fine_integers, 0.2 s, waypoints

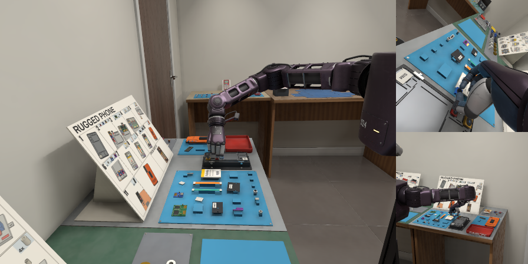R 505 -162 46, -1 1 -100, -10 100 1, 3, tips 14 26 90, 16 47 92, 5 37 57, -8 35 51, -18 34 46. Base. Camera 432 606 411, 18 -93 -32, -98 -18 -4
50453,-16203,4572,1558,-31284,-116,325,1437,2614,9032,1589,4746,9156,549,3652,5695,-843,3450,5080,-1833,3386,4575,0,0,0

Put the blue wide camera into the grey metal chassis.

53346,-18019,3997,1541,-31335,-22,0,1463,2857,8891,1633,4457,8987,543,3653,5741,-849,3464,5063,-1797,3383,4627,-17,-8,0
